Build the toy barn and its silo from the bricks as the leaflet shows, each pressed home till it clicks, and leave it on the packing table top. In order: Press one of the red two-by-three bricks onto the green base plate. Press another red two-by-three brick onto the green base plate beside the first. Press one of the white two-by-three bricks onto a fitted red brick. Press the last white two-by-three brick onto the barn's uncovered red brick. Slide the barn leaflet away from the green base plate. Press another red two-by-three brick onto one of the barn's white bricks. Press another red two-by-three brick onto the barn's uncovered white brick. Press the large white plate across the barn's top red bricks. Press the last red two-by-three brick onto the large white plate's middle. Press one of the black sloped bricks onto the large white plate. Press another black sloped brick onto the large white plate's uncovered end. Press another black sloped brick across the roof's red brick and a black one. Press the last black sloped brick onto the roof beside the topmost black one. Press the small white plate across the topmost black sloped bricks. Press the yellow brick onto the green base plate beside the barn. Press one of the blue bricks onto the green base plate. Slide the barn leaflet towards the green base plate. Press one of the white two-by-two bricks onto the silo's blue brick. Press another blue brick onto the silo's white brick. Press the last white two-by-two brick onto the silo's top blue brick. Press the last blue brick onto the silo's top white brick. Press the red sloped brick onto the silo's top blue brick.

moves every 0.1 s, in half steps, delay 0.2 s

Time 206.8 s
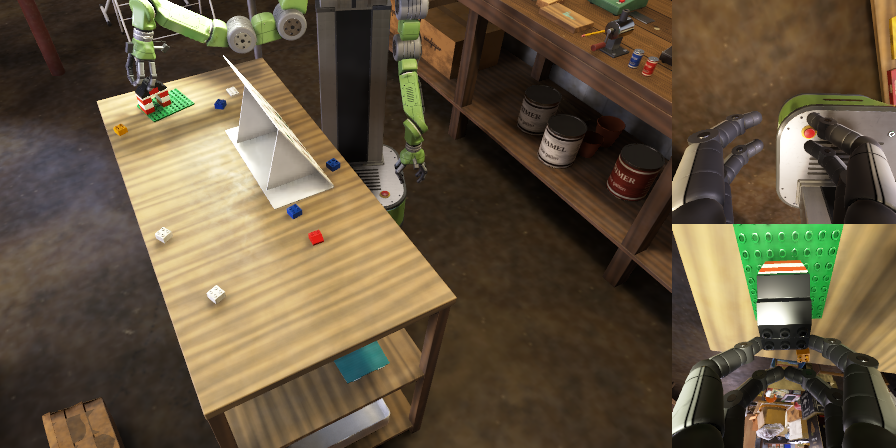C547 R328737635472593475566500425046t518471647i518533647m482507641r482492641e413712669 L565854645500600500400500494049t518533646i518467646m482467646r482533646e558746707

R502460501t500491500i500509500m500525505r500476505
R500470502t501496500i500504499m500520503r500480503
Rt501502501i500498500m500511502r500489502
Rt500502500i500496500m500506501r500494501
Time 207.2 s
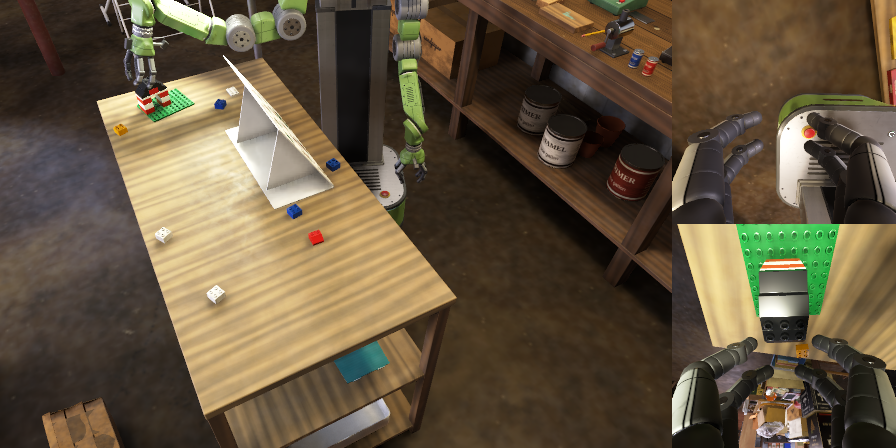C547 R328732635472592475566500425065t518461646i518542647m482528645r482472646e412709668 L565854645500600500400500494049t518533646i518467646m482467646r482533646e558746707

R502498500t500501500i500496500
hold
hold
hold
